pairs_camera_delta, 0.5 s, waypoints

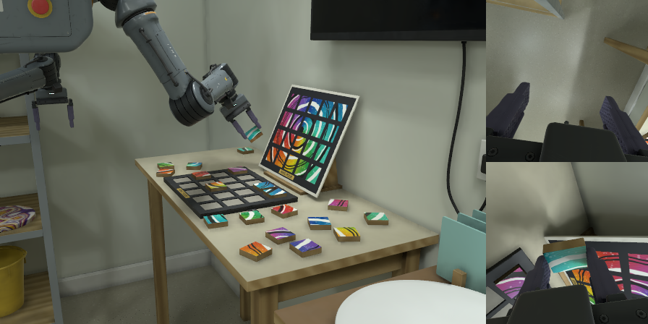R 27 -108 1570, 57 78 27, 81 -59 3, 49. L -631 -124 1536, 1 96 26, 91 -12 40, 94. Base. Camera 1246, -1 -96 -26

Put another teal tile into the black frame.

R: position x=-17 y=+15 z=-101 rotation rx=+22.9 ry=+37.1 rz=+28.3 grip=-5 | L: position x=+0 y=+0 z=+0 rotation rx=+0.1 ry=+0.0 rz=+0.0 | base forward=+0 left=+0 turn_left=+0.0
